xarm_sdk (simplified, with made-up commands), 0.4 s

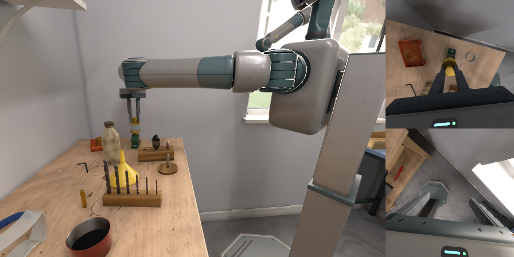R 369 -242 324, 0 0 -100, 0 -100 0, 128. L 739 381 155, 0 0 -100, -20 -98 0, 28. Base. Camera -157 773 407, 70 -65 -30, -67 -74 4
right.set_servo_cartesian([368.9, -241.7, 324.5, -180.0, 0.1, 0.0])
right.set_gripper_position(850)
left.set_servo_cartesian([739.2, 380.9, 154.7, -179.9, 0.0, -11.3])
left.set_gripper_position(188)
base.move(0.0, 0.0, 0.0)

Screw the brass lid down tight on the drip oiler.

right.set_servo_cartesian([369.0, -241.8, 324.4, -180.0, 0.1, 0.0])
left.set_servo_cartesian([739.4, 380.4, 155.4, -179.9, 0.1, 35.3])
left.set_gripper_position(268)
base.move(0.2, 0.0, 0.0)
